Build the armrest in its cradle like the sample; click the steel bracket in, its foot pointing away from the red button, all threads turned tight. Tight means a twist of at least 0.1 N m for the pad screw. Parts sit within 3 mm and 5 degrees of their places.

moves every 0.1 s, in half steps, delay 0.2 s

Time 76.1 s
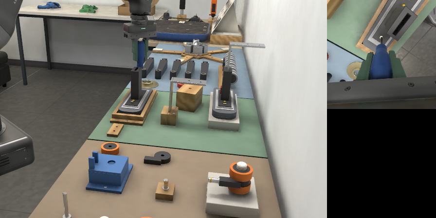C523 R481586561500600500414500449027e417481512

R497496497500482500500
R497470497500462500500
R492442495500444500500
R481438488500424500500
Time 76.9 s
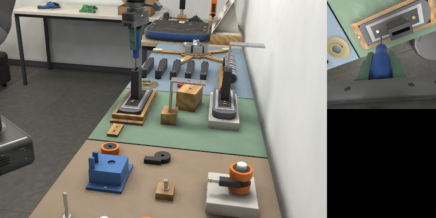C523 R475574558500600500475500403027e410475506

R453496471498400501500
R459496464498400501500
R469494456500400500500
R488494451500402500500
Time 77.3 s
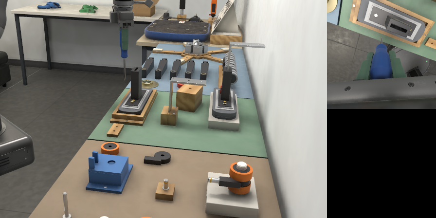C523 R465573551500600500547500412027e403470499

R506494449500402500500
R523496453500400500500
R533496456500400500500
R536498459499400498500
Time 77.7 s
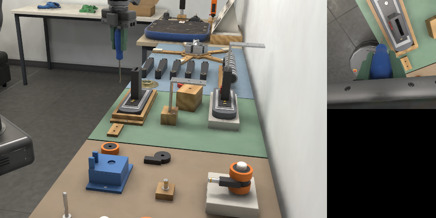C523 R466572541500600500594500466027e401467493

R537500461499400498500
R534510464500400500500
R531522469500404500500
R520536480499418498500
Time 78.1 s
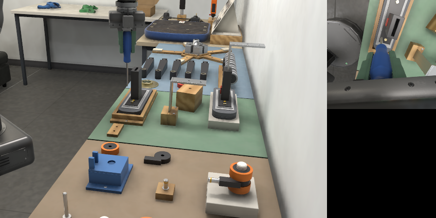C523 R474573533500600500592500538027e405468492

R507540491499436498500
R500528496500460500500
R499512498500482500500
hold
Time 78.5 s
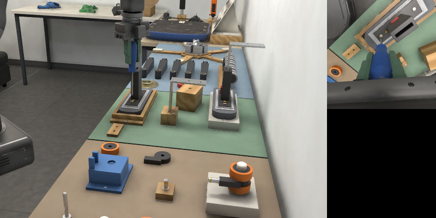C523 R477581530500600500564500577027e410470494

R497500499500498500500
hold
hold
R497502499
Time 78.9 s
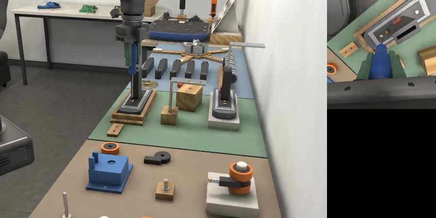C523 R477582530500600500562500579027e410470494

R497506497
R499512496
R499516496499508498500
R497512499499546498500
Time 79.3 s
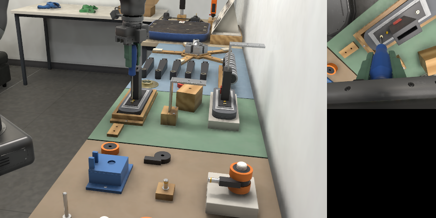C523 R477583530500600500562500579027e410471494

R497502499500588500500
R497500499502610499500
R497500499502614499500
R497500499502614499500
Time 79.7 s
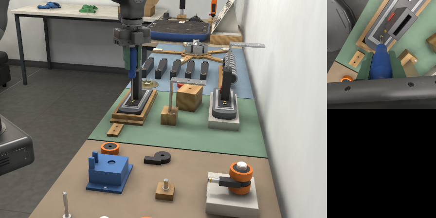C523 R477584530500600500594500535027e411471495

R497500499502614499500
R497500499500614500500
R498500501500614500500
R498500501500614500500
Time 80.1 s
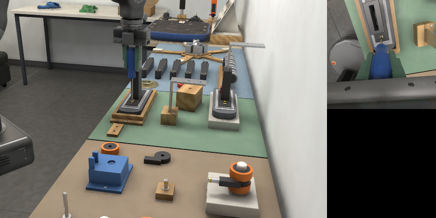C523 R476585530500600500588500453027e411471495

R498500501499612498500
R498500501499612498500
R499500498499614498500
R499500498499614498500
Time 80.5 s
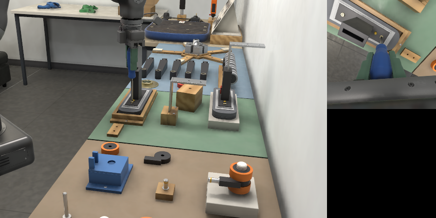C523 R476585530500600500524500403027e411471495

R499500498499614498500
R500500500499614498500
R499500498499614498500
R499500498500614500500
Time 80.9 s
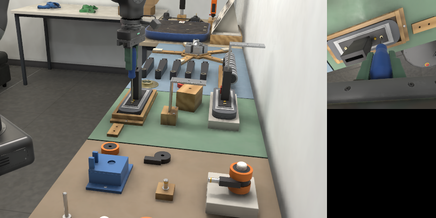C523 R476585531500600501443500418027e410471495

R501500497498606501500
R499500498498568501500
hold
hold
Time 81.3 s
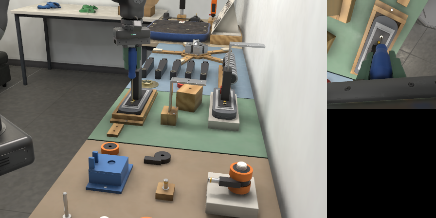C523 R476585531500600501403500474027e411471495

hold
R499492498498496501500
R499486498498484501500
R497488497497446499500
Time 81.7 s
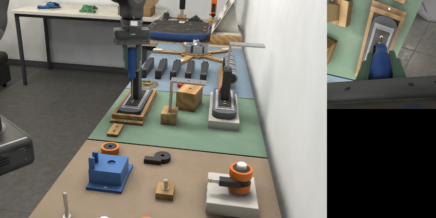C523 R476584531500600501403500475027e410471495

R497494499499408498500
R497498499500390500500
R499498498501386502500
R499498496500386500500
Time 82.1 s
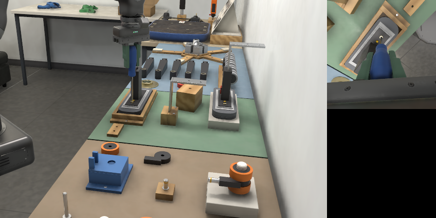C523 R476583530500600500433500426027e410470494

R499498496500386500500
R497498497500386500500
R499498498500386500500
R499498498500386500500
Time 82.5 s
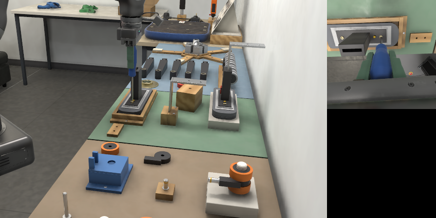C523 R476583530500600500511500401027e410470494

R499498498500386500500
R499498498500386500500
R499498498500386500500
R499498498500386500500
